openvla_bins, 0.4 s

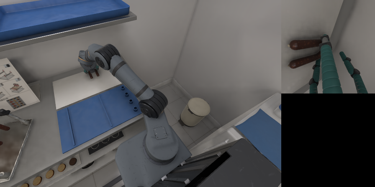R -410 -212 936, -32 -2 95, -94 -11 -32, 82. Base. Camera 667, 0 -59 -81

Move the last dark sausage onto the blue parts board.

127 129 129 129 128 128 143 128 128 128
